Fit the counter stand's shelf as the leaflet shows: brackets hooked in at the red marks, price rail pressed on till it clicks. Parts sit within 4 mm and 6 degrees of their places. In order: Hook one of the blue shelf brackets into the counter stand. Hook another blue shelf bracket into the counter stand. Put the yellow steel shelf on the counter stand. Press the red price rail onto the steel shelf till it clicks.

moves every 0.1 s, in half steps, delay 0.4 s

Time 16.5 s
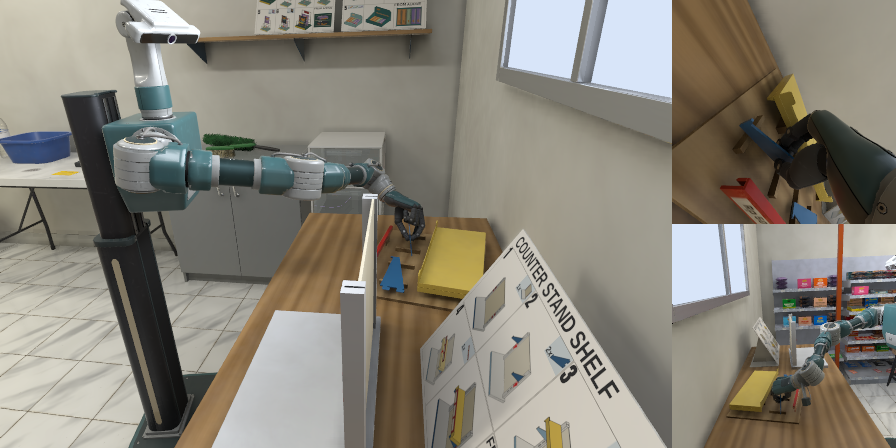C524 R553628514504586448597485483000t514538622i524550624m505552624r490542556l478541551e480569476

R496464498499498498500e505496492
R497464499e503490493
R497470499i497492497m500493497e503488498
R497480499
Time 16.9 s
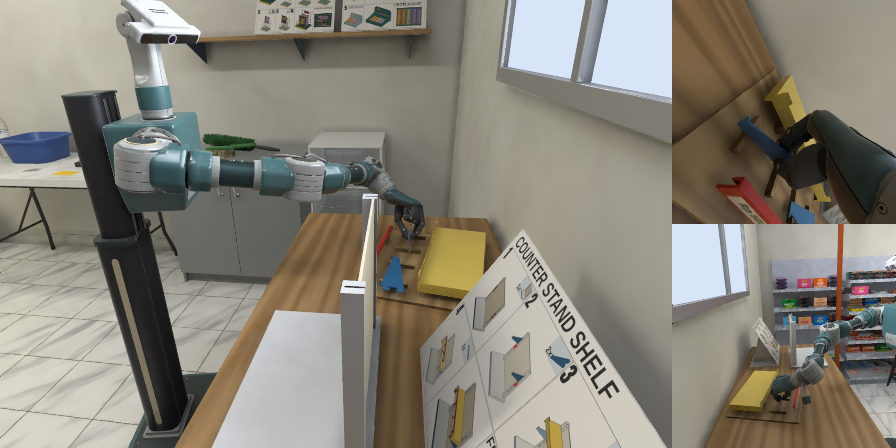C524 R553626514504586449597486483000t515537623i524551624m505551623r490542556l478542551e480570475

hold
Rt502515495i498490496m500493496
hold
hold
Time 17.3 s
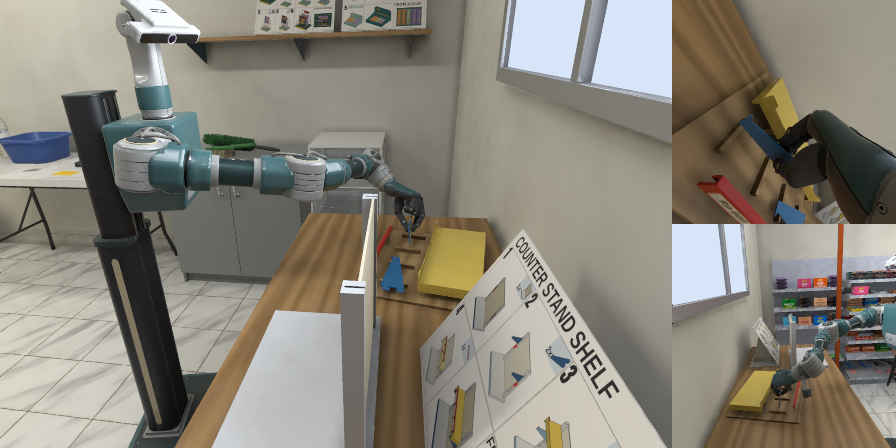C524 R552620514505585448598485484000t515537623i523551625m506550624r490543556l478542551e481567473

R497494492501498502500
R495488482500492504500
R495478463501486509500
R490472447501478516500
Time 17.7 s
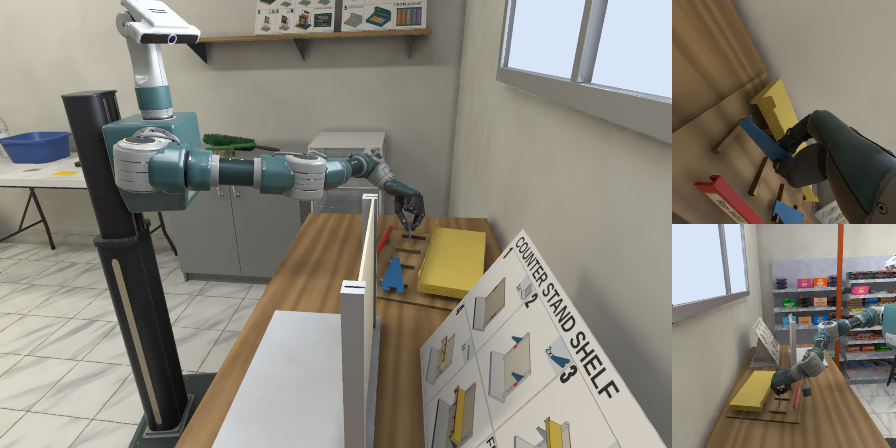C524 R552619514505585448598485484000t515537623i524550625m507550624r490543556l478542551e481567472

R482468428502472518500
R475466416503468519500e500474371
R463468410502468518500
R455470408504466517500
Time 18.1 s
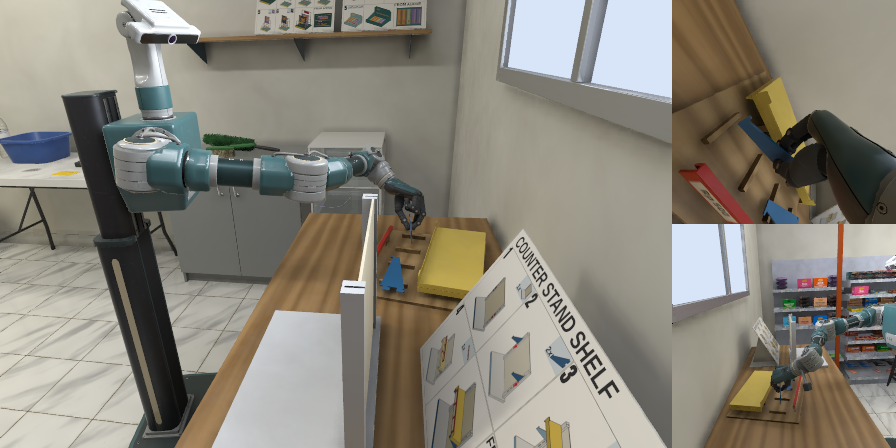C524 R552617509504586449599489490000t515537623i524550625m507550624r490543556l478542551e482566466

R444474410505464516500
R437476410507464515500
R429480412506464513500e439484368
R424482416508464512500
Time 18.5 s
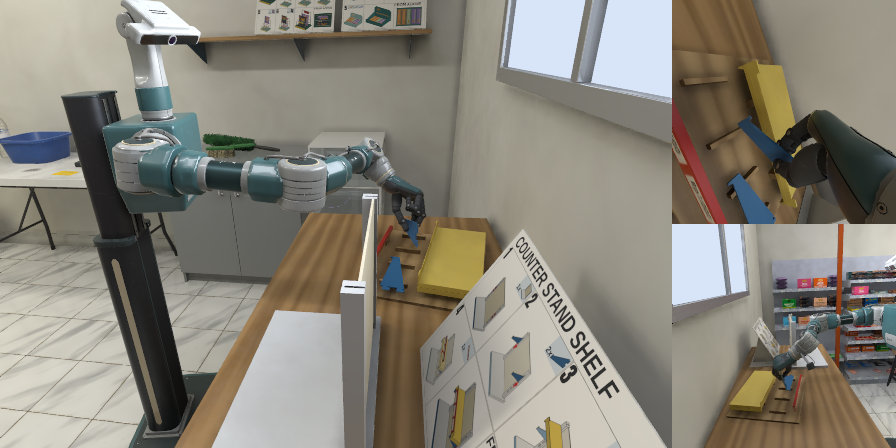C524 R545610490505587452599503515000t515537623i524550625m507551624r490543556l478542551e481561435

R419482422508464512500
R413482428510464512500
R409480433510466512500
R406478435512466511500
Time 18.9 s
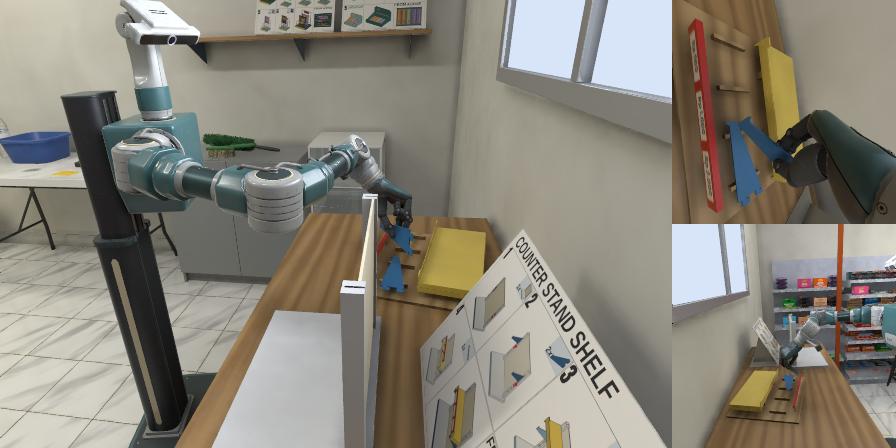C524 R534607474508590457592509537000t515537623i524550625m507551624r490543556l478542551e474559414

R404474440513466509500
R405472442513468509500t503515494
R412468440512470507500
R418466436510474505500
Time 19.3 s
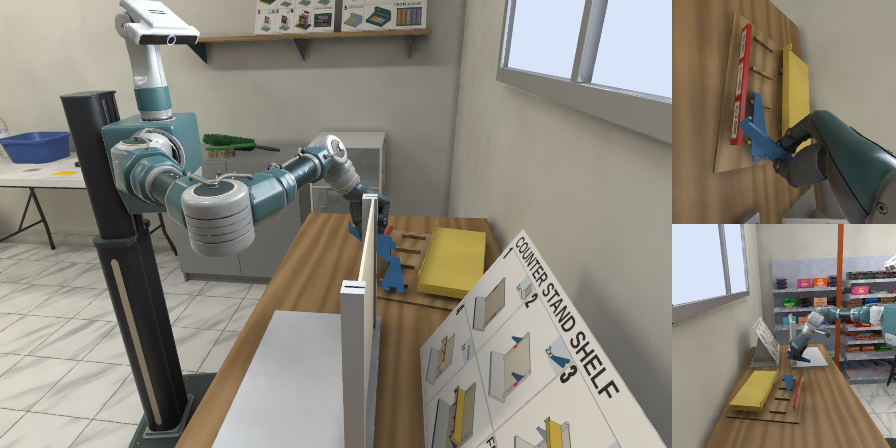C524 R517603460511593465580513559000t515537623i524550625m507551624r490543556l478542551e456558392

R426464426509480503500
R435464418509484499500
R448466408507488496500
R455470401505492492500
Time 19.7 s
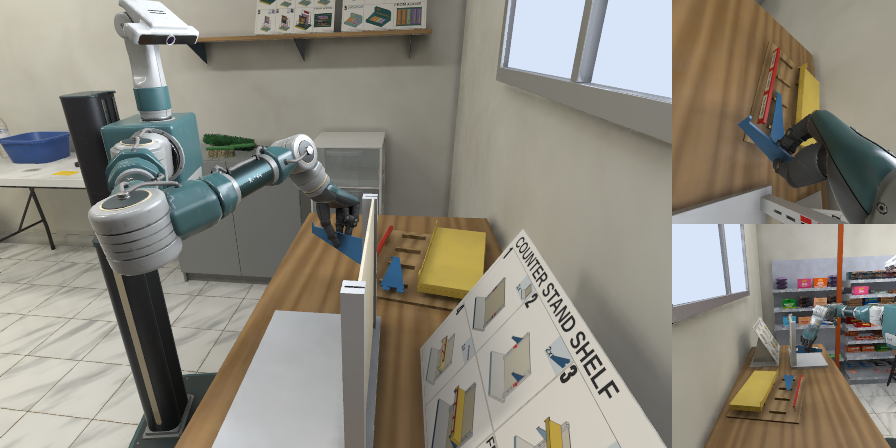C524 R498597446514596477563510577000t515537623i524550625m507551624r490543556l478542551e426555374

R462476393503496491500
R466480391502498489500e388498508
R470482398502500489500e408506512
R475484414502500489500
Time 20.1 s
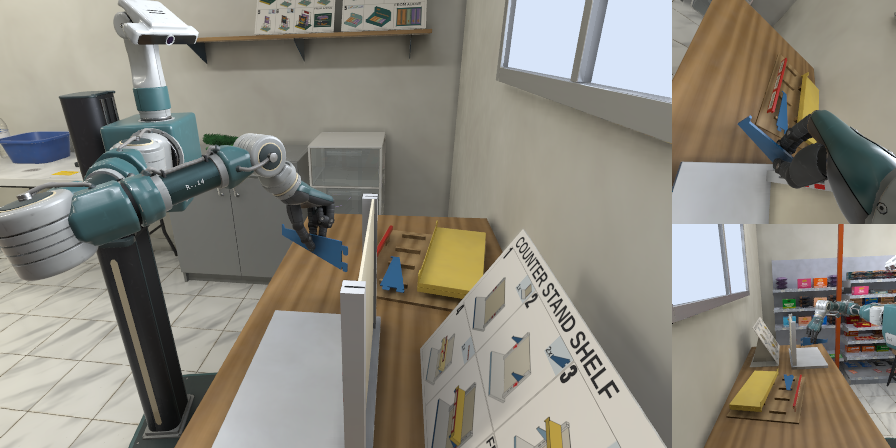C524 R487590428518597483556504583000t515537623i524550625m507551624r490543556l478542551e400552370

R483490437
R489494462500500496500
R496496483
hold
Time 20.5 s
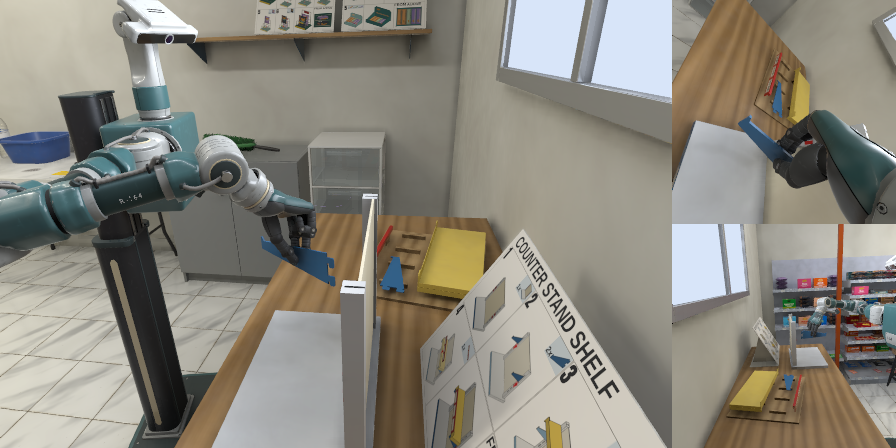C524 R482587409525596485555498583000t515537623i524550625m507551624r490543556l478542551e384552371

hold
hold
hold
R498498501
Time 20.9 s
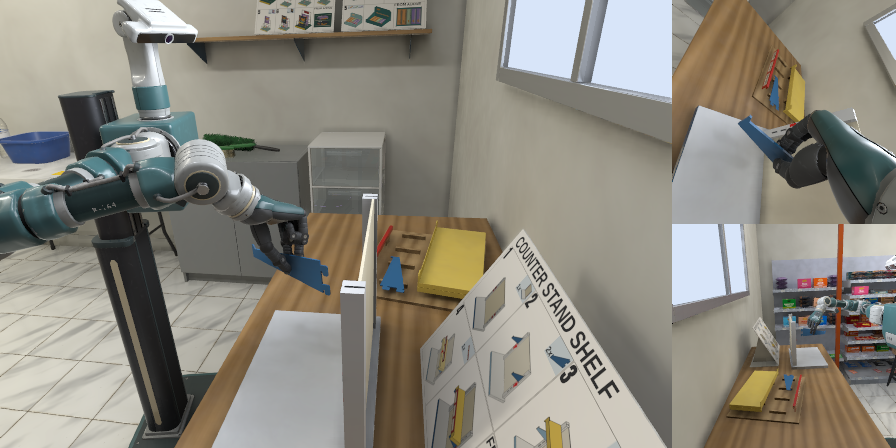C524 R480586402528595486555496583000t515537623i524550625m507551624r490543556l478542551e377553372

R498490501e498492501
R498474501e498476501
R499454503t504515495e500464500
R498448504e502462499
R498450504e500460500
R499452503e500456500
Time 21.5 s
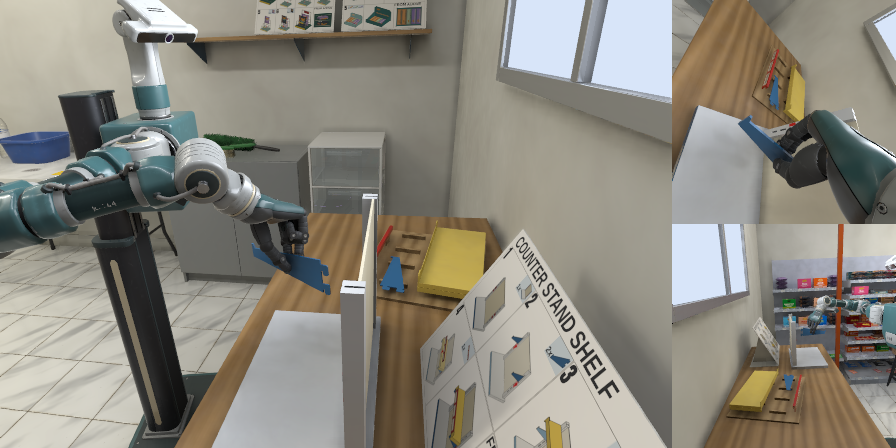C524 R480585402528595486555497583000t515537623i524550625m507551624r490543556l478542551e377553372

R499454503e500454500
R499456503e498454501
R499466503e496456500
R498480501e496470500
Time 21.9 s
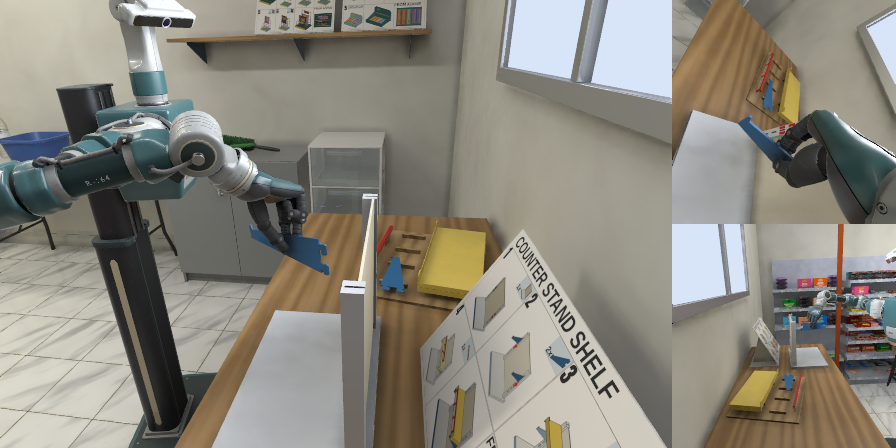C524 R480574402528595486555497583000t516537623i524550625m507551624r490543556l478542551e378543372

hold
hold
hold
hold
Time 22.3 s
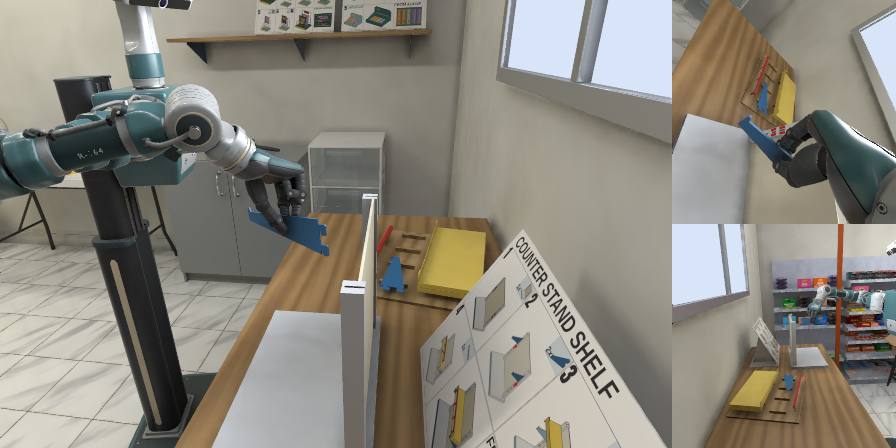C524 R480567402528595486555497583000t516537623i524550625m507551624r490543556l478542551e377534372

hold
R500500496
R499506484500498500500
R498516461501496502500
R498524442504496502500
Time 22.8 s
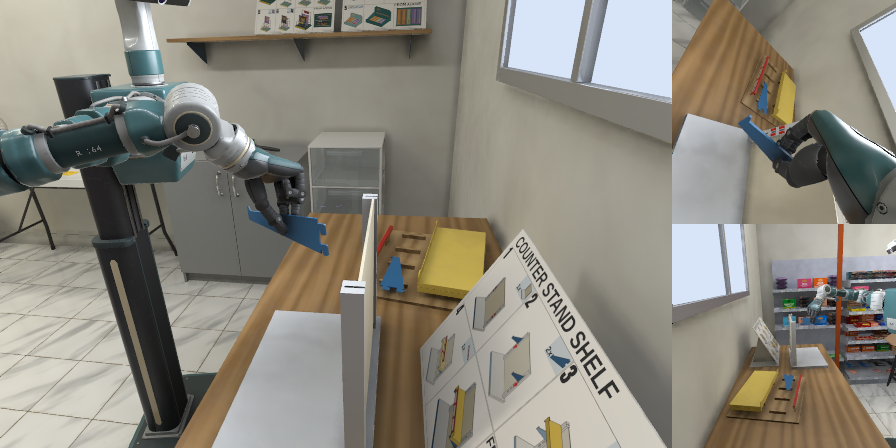C524 R480567402528595486555497583000t516537623i524550625m507551624r490543556l478542551e377534372

R496532424506494501500
R497536414506492501500
R495540408506490501500
R495540408507488503500
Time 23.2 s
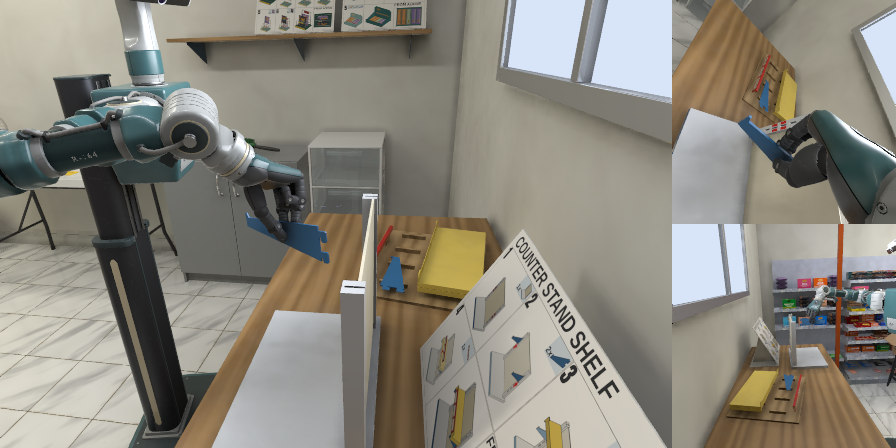C524 R480570395527595487554496584000t516537623i524550625m507551624r490543556l478542551e376535373

R495542411505488504500
R494542416502486503500
R493544423500482504500
R495542429498478504500
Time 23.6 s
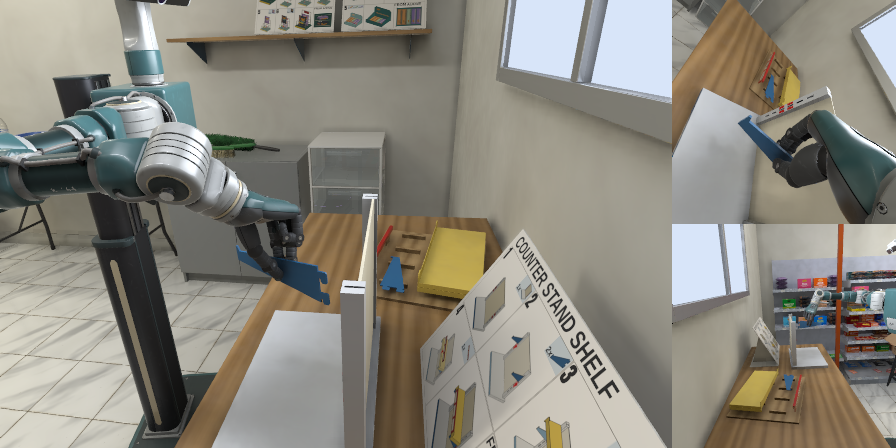C524 R480578379527596493549493587000t516537623i524550625m507551624r490543556l478542551e377535372

R497536440498474504500
R499526451498470504500
R501512461498472504500
R503504472499476503500
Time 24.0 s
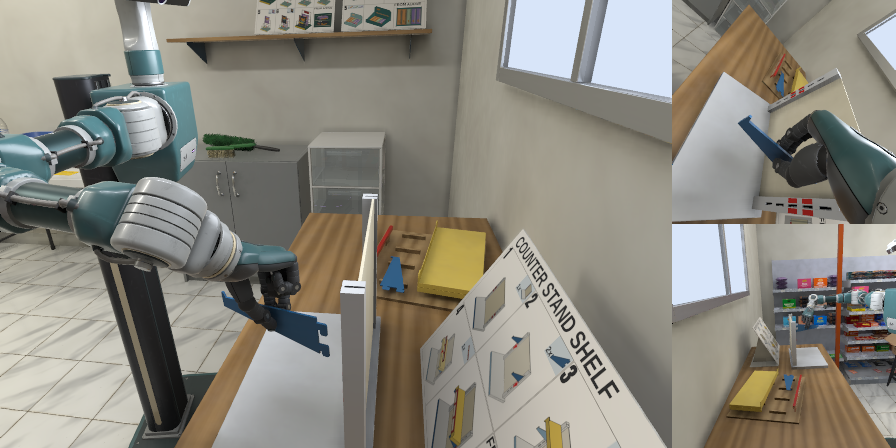C524 R479588360524597499537492592000t516537624i524550625m507551624r490543556l478542551e387535370

R501500483501482502500
R499498491500488500500
hold
hold
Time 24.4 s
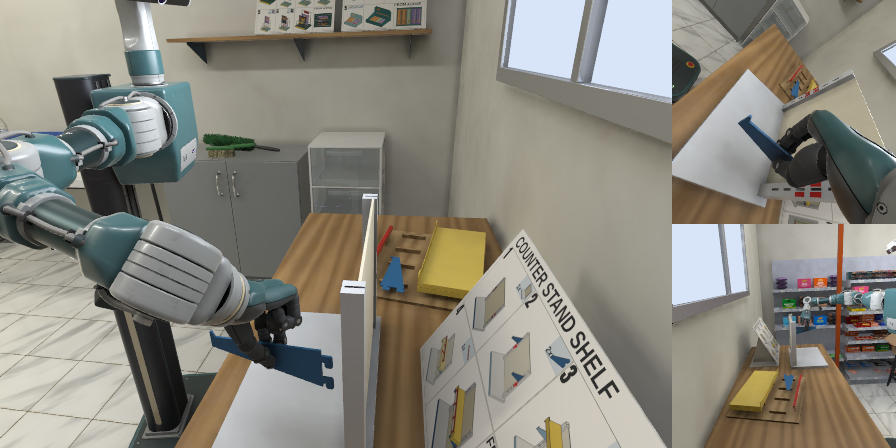C524 R479592352522597502521493597000t516537624i524550625m507551624r490543556l478542551e397535370

hold
R501496502498500504500
R504496500497500507500
R507496500499500506500
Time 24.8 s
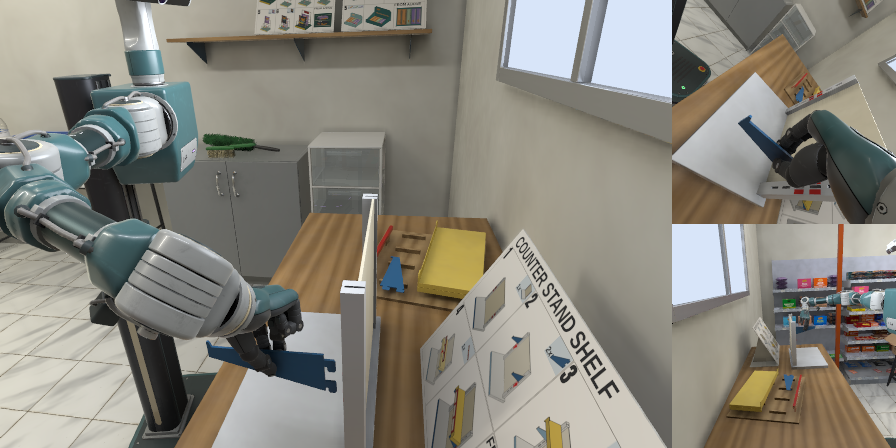C524 R479592350522597504514493599000t516537623i524550625m507551624r490543556l478542551e403535370

R510496501499500503500
R513496501m498493497
R514498500
R513500501
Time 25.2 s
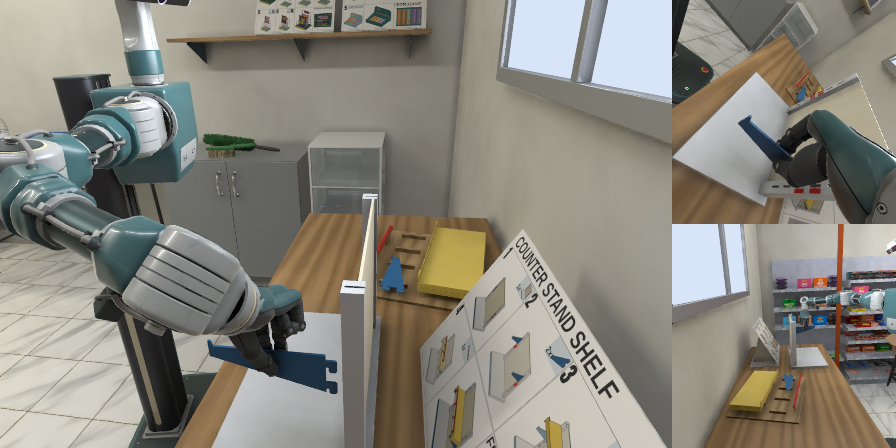C524 R480592349519598503514494599000t516537624i524550625m507551624r490543556l478542551e405535370

R511502502
R506502501
R504504502
R501504502t503516494m500494497
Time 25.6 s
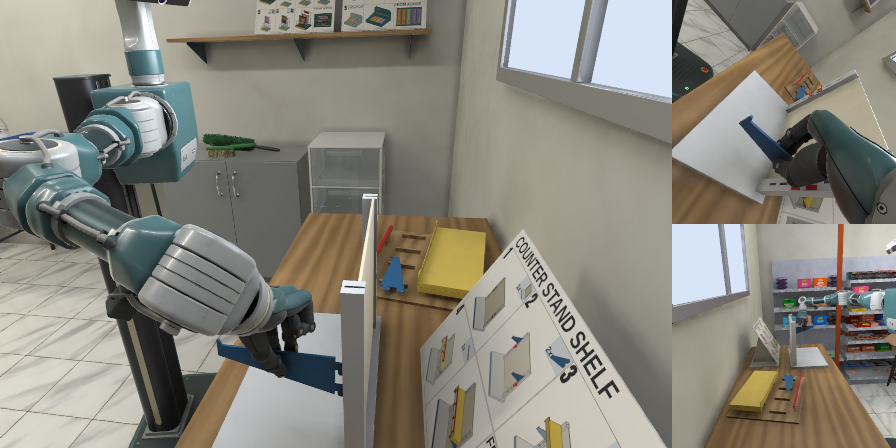C524 R483592349518598503514494599000t516537624i524550625m505550625r490543556l478542551e410535370

R501504502
R499504503
R499504503
R498504504499500498500
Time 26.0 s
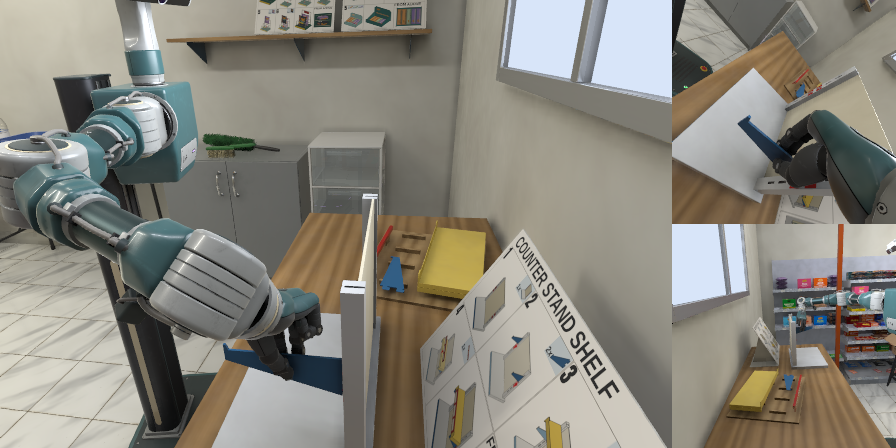C524 R485593349518598503514494599000t516537624i524550625m505550625r490543556l478542551e412536370

R498504504500500496500
hold
R497500502
hold
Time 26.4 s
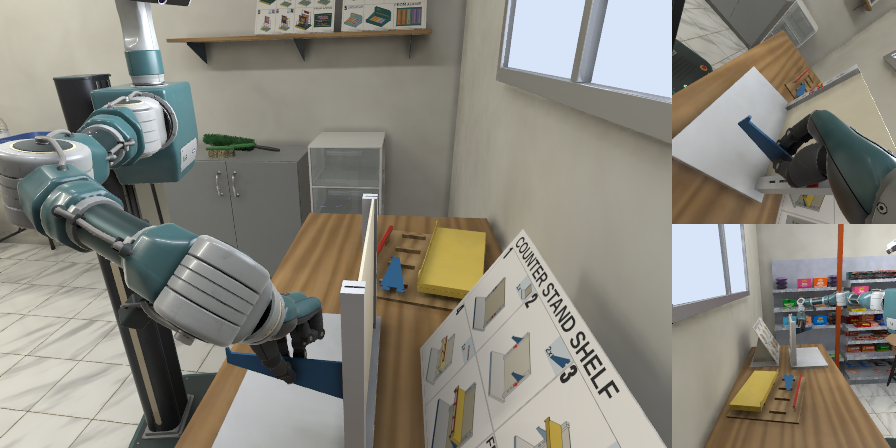C524 R485594349519598503514494599000t515537623i524550625m506551625r490543556l478542551e412536371

hold
hold
Rt501508497i499495498m500497498
Rt501500500i500499500m500499500
Rt500499500i500501500m500501500
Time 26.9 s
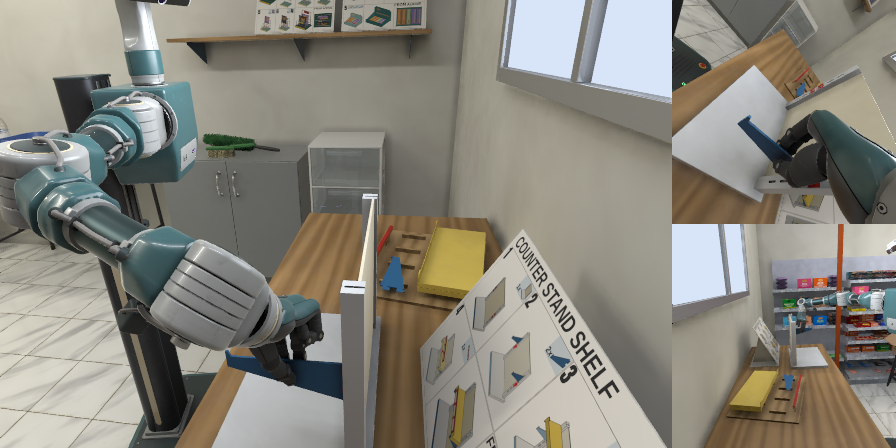C524 R485595349520598503514494599000t515537623i524550625m506551625r490543556l478542551e412536370

Rt500499500i500502500m500502500
Rt500499500i500502500m500502500
Rt500498500i500503500m500503500
Rt500492500i500511500m500511500r500498503l500499503
Rr500497504
Rt500496500i500508500m500508500r500498507l501498506
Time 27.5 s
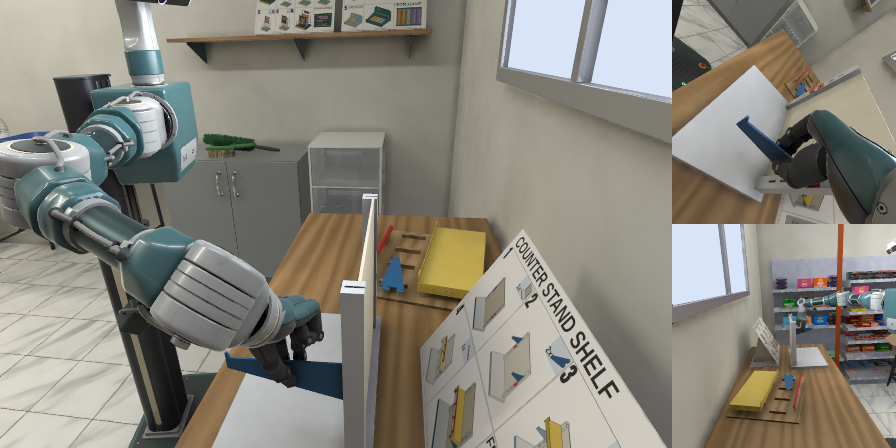C524 R485595349520598503514494599002t516535624i524552625m506552625r490543556l478542551e412536371

Rt500500501l501499503
Rr500500504
Rl500500502
Rr500500502
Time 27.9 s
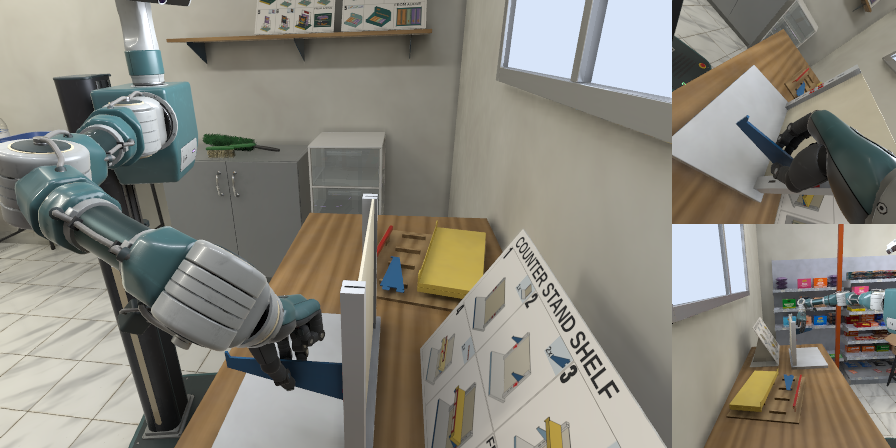C524 R485595349520598503514494599019t515528624i524562625m506563625r490541559l478541553e412536371

Rr500500502
Rl501500502
hold
R498492504
R498486504t499498499i499503500m500502500
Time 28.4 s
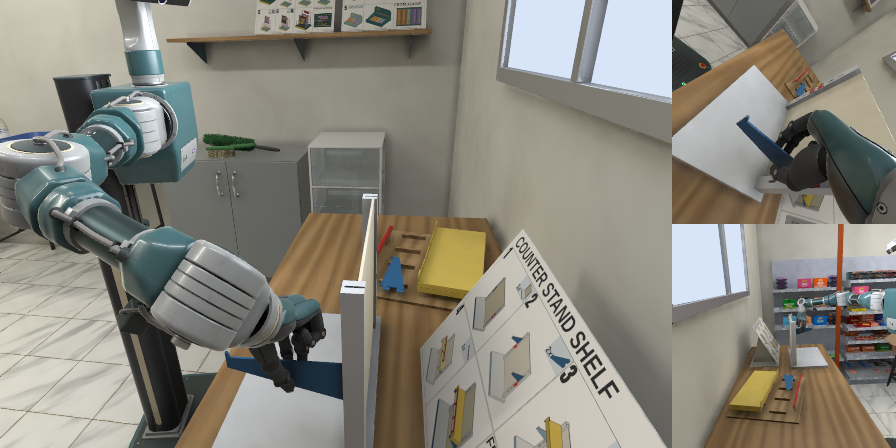C524 R485595349520598503514494599020t516529625i524564625m506564625r490540566l478539558e412536370

R497474507t499493499i499509500m500508500
R497466509t500487500i500513500m500513500
R498462523
R499468539i500506500
R500478562501502497500
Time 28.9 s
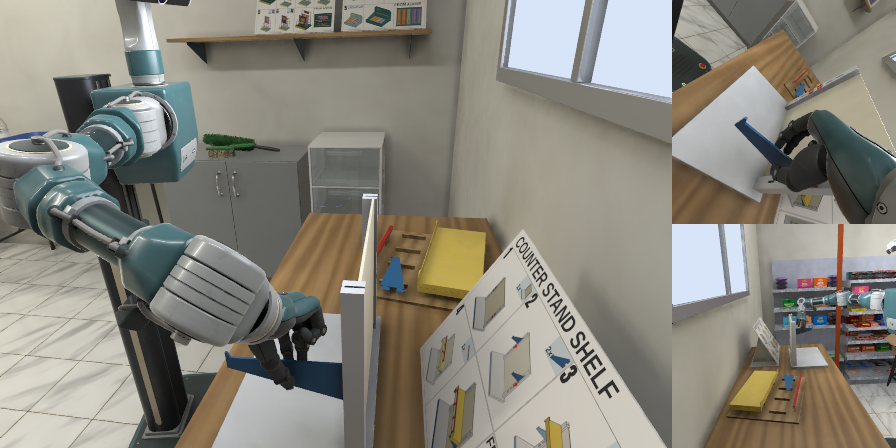C524 R485593349520598503514494599026t515527624i523567625m506567625r490540566l479539559e411536370

R500488578
R500492593500502496500
R503496605500502496500e460506500
R502498610
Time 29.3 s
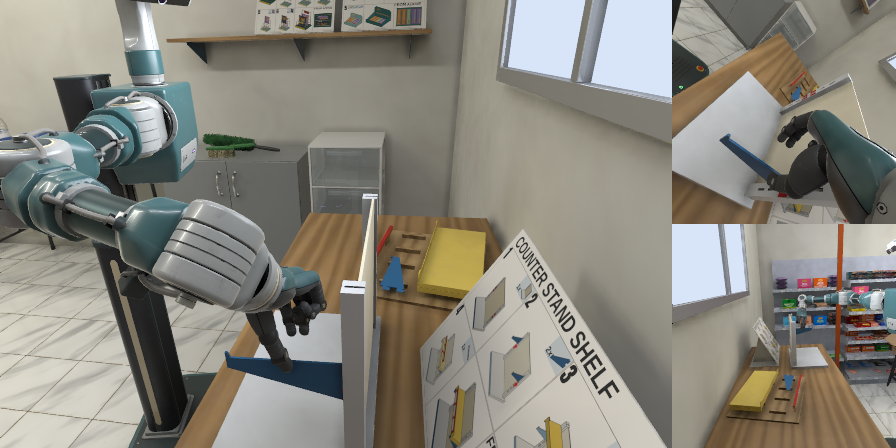C524 R485587354520598503514494599046t515516625i524577625m506578625r490540566l479539559e408535370

R502496610501504497500
R505494611501504497500
R505494611498506497500
R507492614496506498500
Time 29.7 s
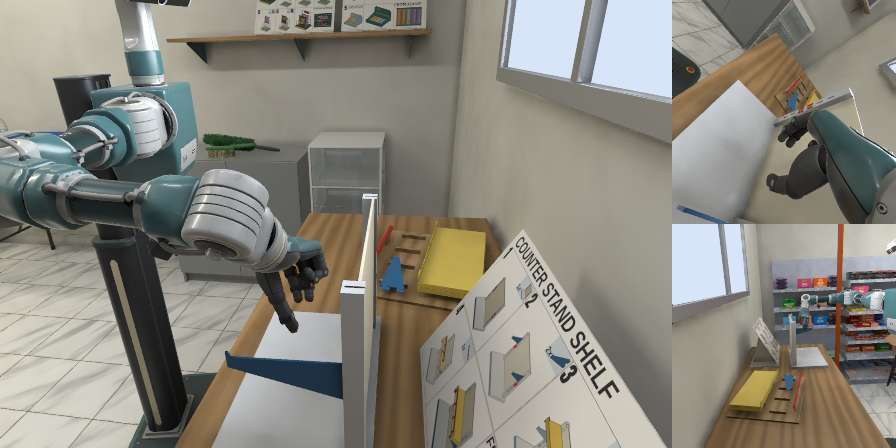C524 R486586375523597501516495599048t515515625i524578625m506578625r490540566l479539559e397536370

R510490615496508498500
R515490612496508500500
R519490604496510500500
R526490595496510500500
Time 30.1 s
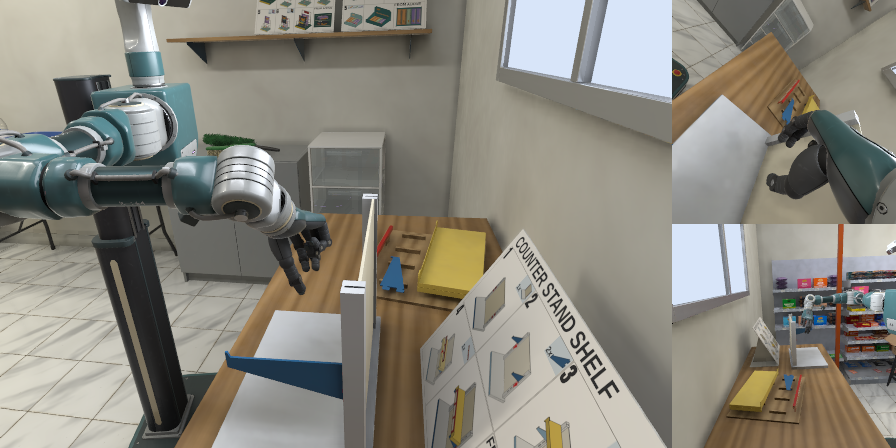C524 R488585397524597499519496598048t515515625i524578625m506578625r490540566l479539559e393535370

R530488588493512500500
R537488583493514500500
R545490581493514500500e576494508
R553492575494516502500
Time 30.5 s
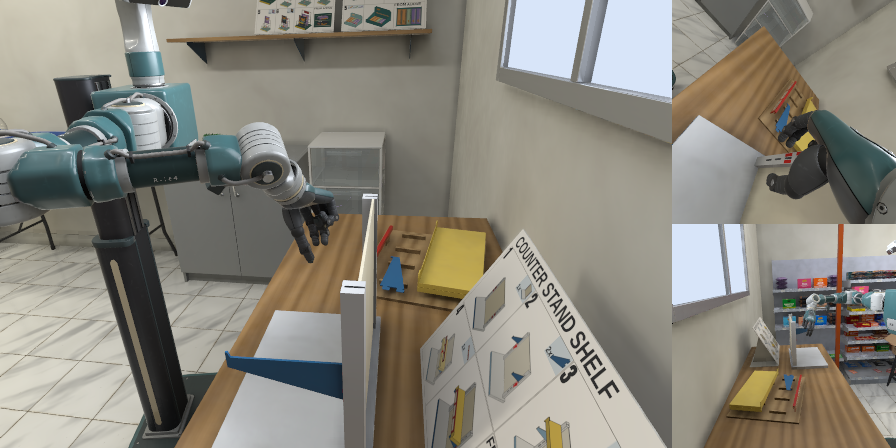C524 R491583417524597494526500597048t515515625i524578625m506578625r490540566l479539559e400535370

R562494570494518502500
R572500568496524500500
R580502565494526499500
R583510563497530499500
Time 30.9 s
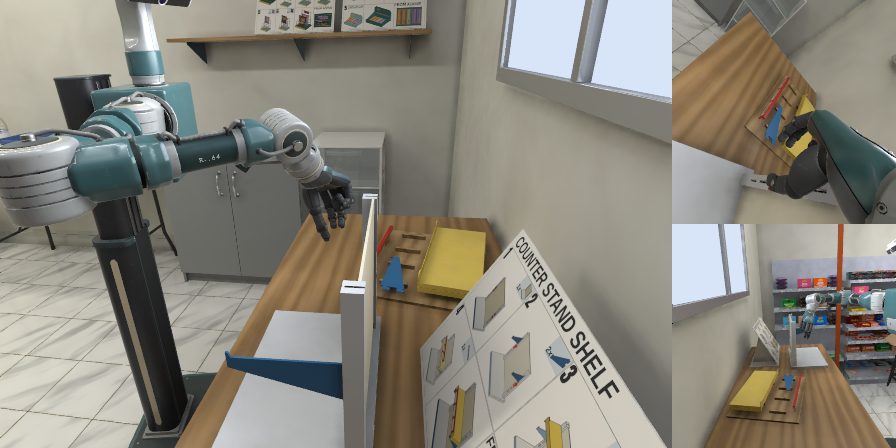C524 R500581433522597486535505594048t515515625i524578625m506578625r490540566l479539559e416534371

R582516557501532497500
R577524550502534496500
R570530543504536495500
R561536539505536497500
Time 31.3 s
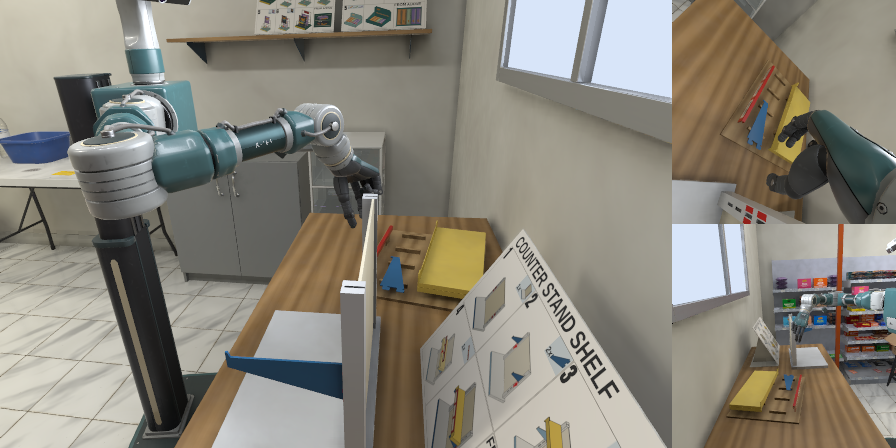C524 R516582446518596480551509586048t515515625i524578625m506578625r490540566l479539559e437536379

R552542536507538496500
R542542532508538495500e542472532
R531546530510536493500
R522542524510536493500
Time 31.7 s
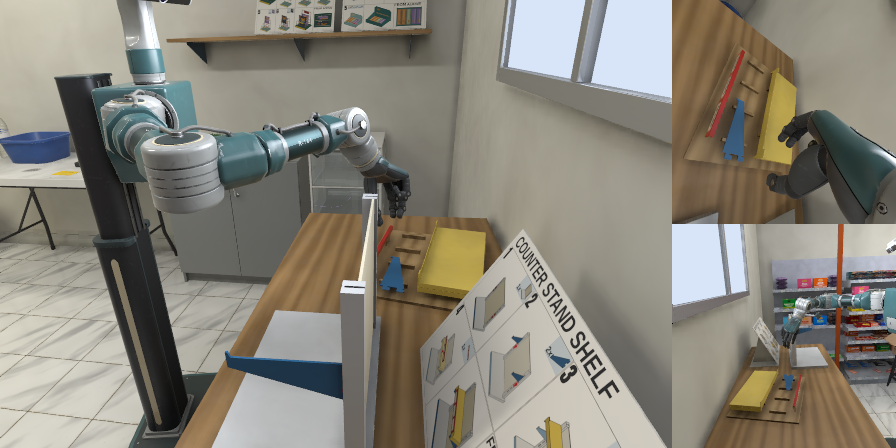C524 R529587454515596478568506573048t515515625i524578625m506578625r490540566l479539559e448538385

R512550523511536495500
R509550521511536495500
R502554522511536495500
R495554522511538495500
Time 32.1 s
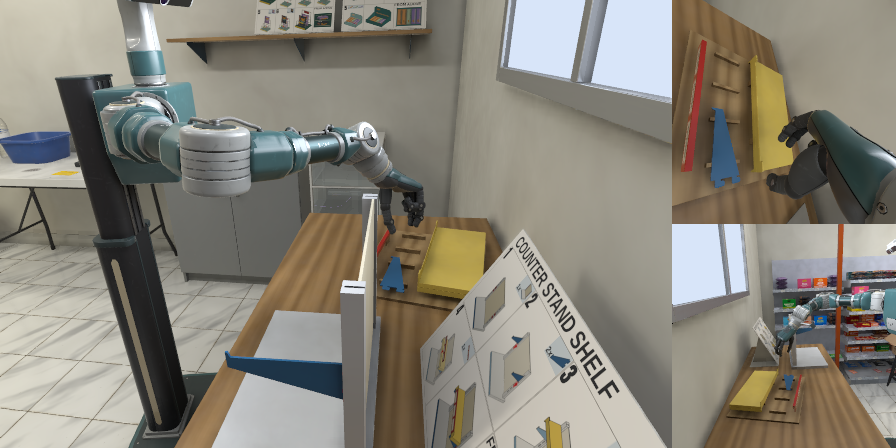C524 R538597461512597481586499552048t515515625i524578625m506578625r490540566l479539559e459537394

R491554520513538494500
R486554519513536494500e510534520
R483554518512534497500e507536519
R482550516511532495500e505540518
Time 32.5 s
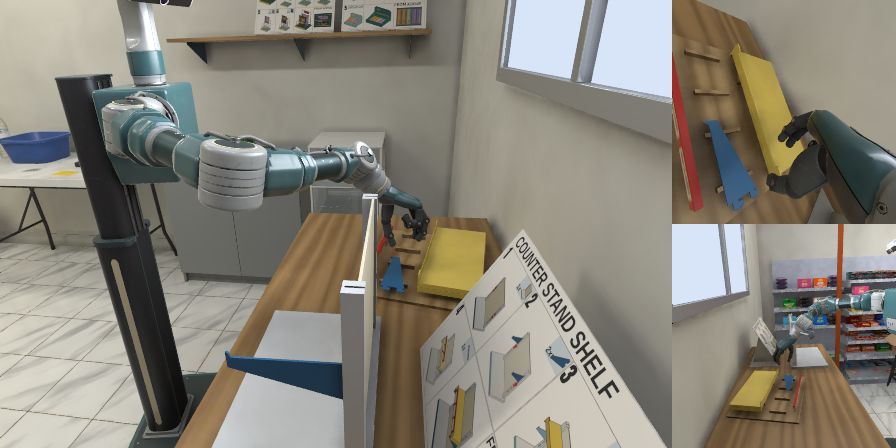C524 R539608465511598485596494528048t515515625i524578625m506578625r490540566l479539559e462545399

R481544515509530496500e504538517
R485532510508522497500
R490518507504512500500
R495508503502506499500
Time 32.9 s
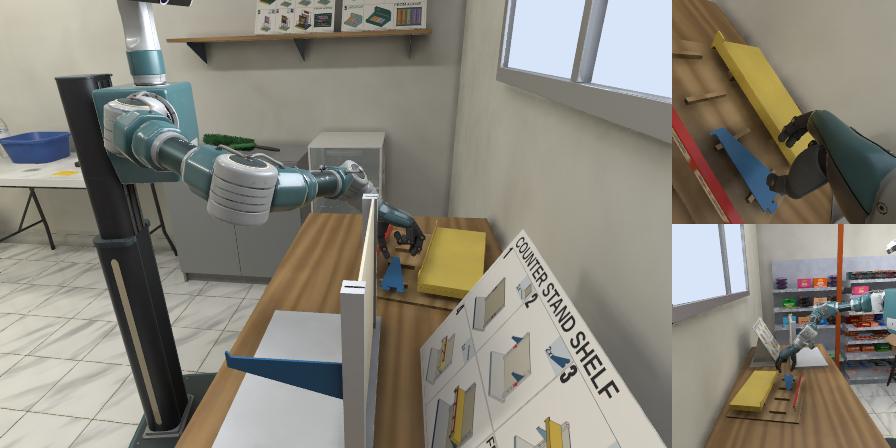C524 R536619469511599491599489504048t515515625i524578625m506578625r490540566l479539559e464553402

hold
hold
hold
R497506502
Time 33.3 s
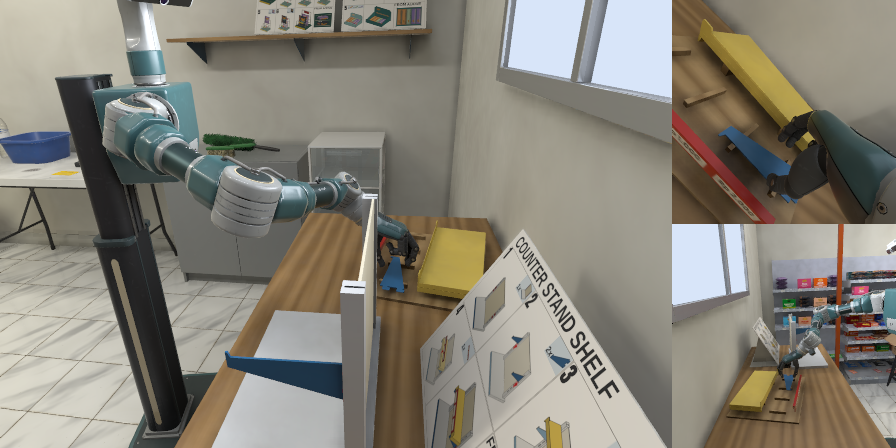C524 R534623470511599494599488493048t515515625i524578625m506578625r490540566l479539559e464557404

R497514502
R495526503500498500500
R497530502
R496530500
R498524501500500500500
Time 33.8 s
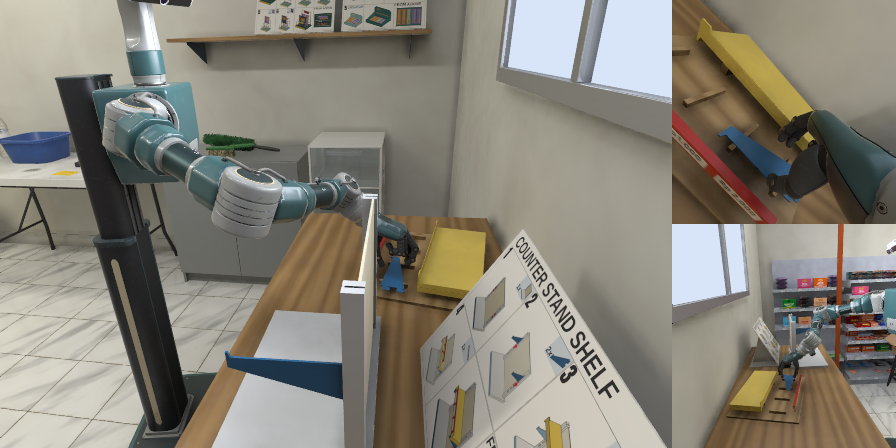C524 R534624470512599494599488492048t515515625i524578625m506578625r490540566l479539559e464557404

R498514501
hold
R498500501
Rt500504500i500498500m500497500
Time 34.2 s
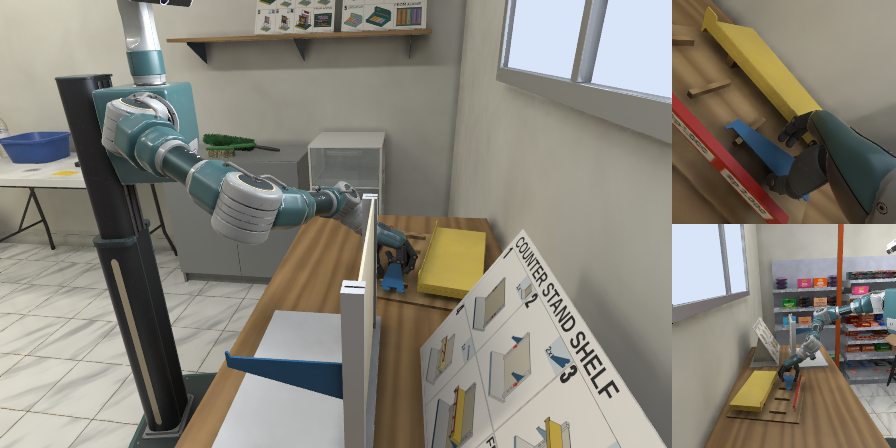C524 R534630470511599494599488493048t515515625i524578625m506578625r490540566l479539559e463560405

Rt500509500i500492500m500492500
Rt500513500i500489500m500488500
Rt500512500i500489500m500492500
Rt500505499i500501500m500499499
Rt501512497i499499499m500497498r500500497l500500498
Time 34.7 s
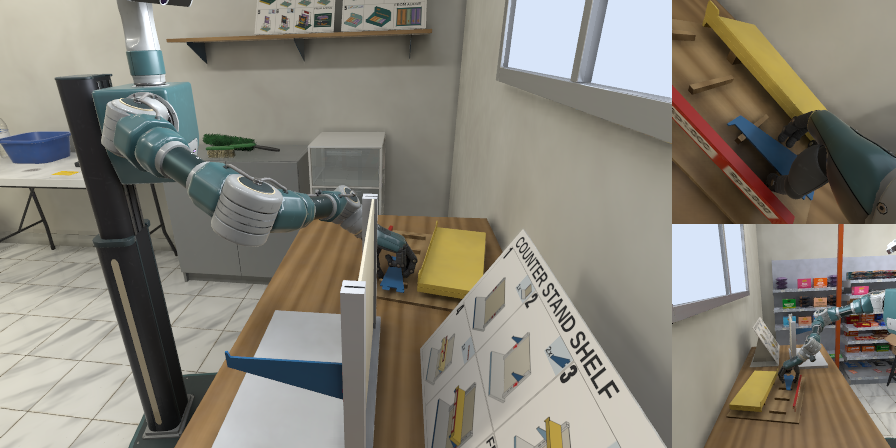C524 R534631470511599494599488493045t515517625i523577625m506576625r490540566l479539559e463561405

Rt501519495i499495498m500493497
Rt501518495i499492498m500491497r500500497l501500497
Rt500510498i500492499m500491498r500500497
Rt499497501i500498500l501501498
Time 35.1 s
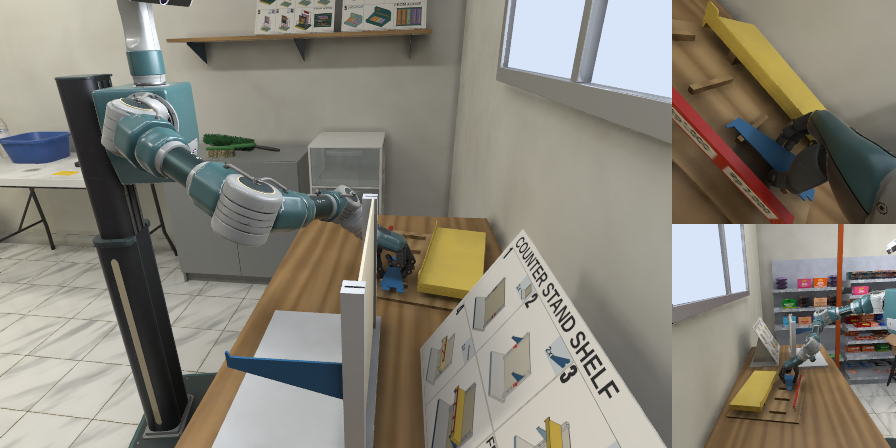C524 R534631470511599494599488493037t515521625i524572626m506572626r490540566l479539559e463561405

Rr500500497l500500498
R499494503t499498501i500499500m500497499l500500498
R501490502t500501500m500498500r500501497l500500498
R501486502t500503500r500501497l500501498
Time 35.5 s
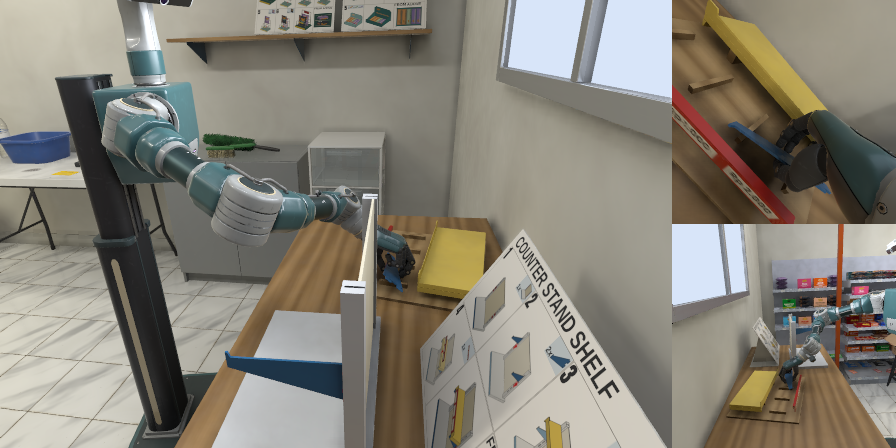C524 R534631470511599494599488493014t516536621i523565624m506566624r490540562l479539556e463561405

R502488499t501504499i500499500l500501498
R502488499t501505499i500498500m500498500r500501498
R502490499l500501499
Rt500503500i500498500m500498500r500501499l500501499
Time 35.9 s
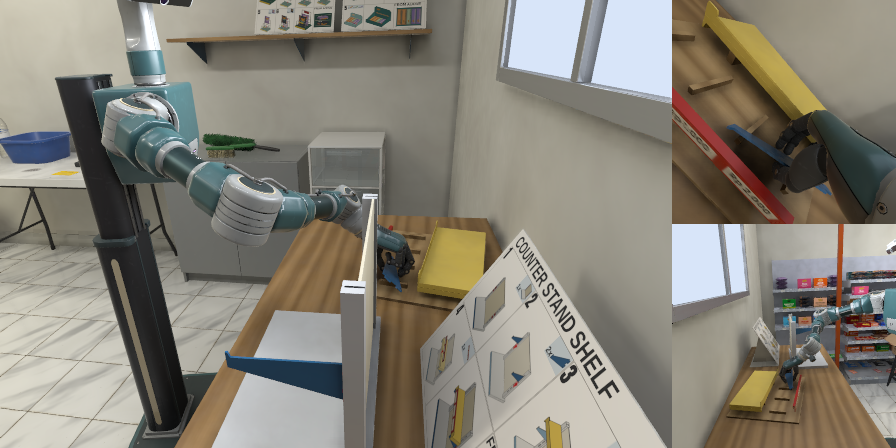C524 R534631470511599494599488493017t515532623i523564624m506563623r490540559l479540554e463560405

R498496501t499491502i501502501m500503501r500499507l500498506
Rt499494502i501501501m500500501r500498510l501497508
Rt499495502i500498501m500497501r500499508l501498507
Ri500496500
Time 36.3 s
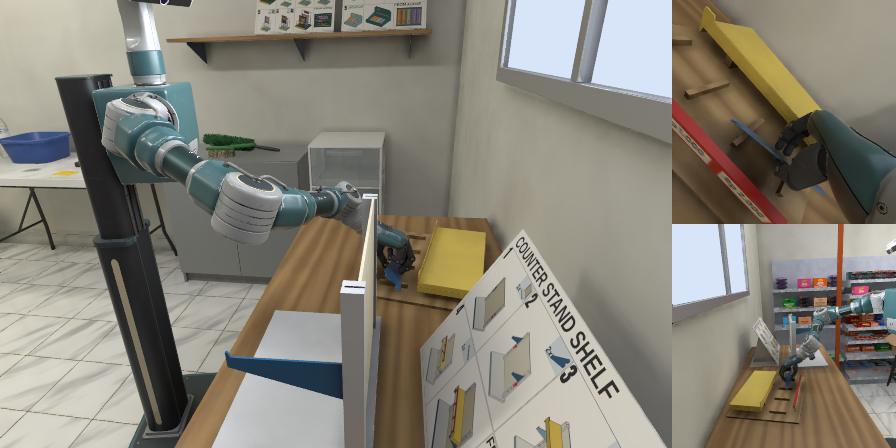C524 R535628470511599494599488493010t516537622i523562624m506561624r490542557l478541552e464559405

Ri500495500m500496500
Ri500495500m500495500
Ri500495500
Ri500494500m500501500
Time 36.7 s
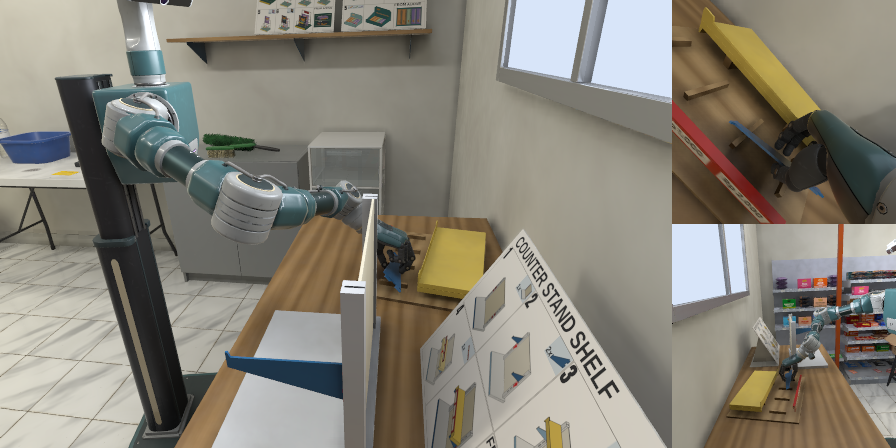C524 R535628470511599494599488493016t515530625i524562626m506560625r490540566l479539559e464559405

Rt500506499i499498499m500498499
Rt501513497i499496498m500495498r500500498l500501499
Rt502520494i498493497m499492497r500500497l501500497
R497500502498500501500t502517494i498491496m499491496r500500497l501500497
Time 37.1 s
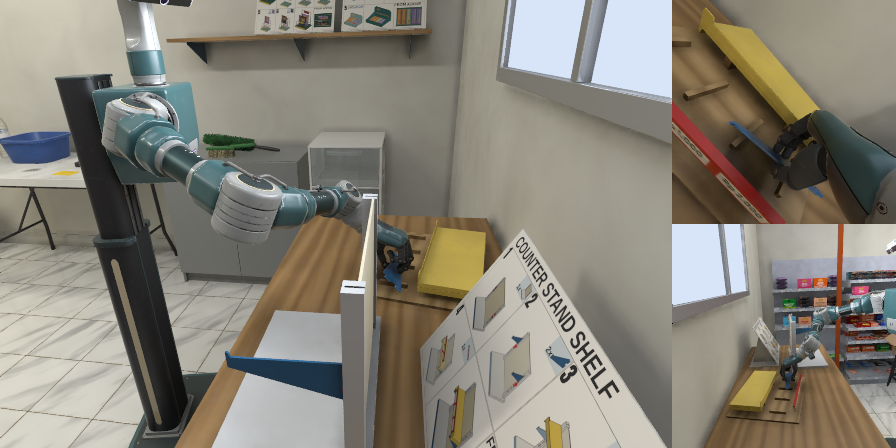C524 R535628470512599494599488493013t515529625i524557626m506556626r490540566l479539560e464559405

R498502504487504501500i498491496m499490495r500500497l501500497
R497502507475508502500t501511496i498491496r500500497l500500497e529496538
R499502510468512502500m500492496r500500497
R499502510466512503500i499492497r500500497l500500498
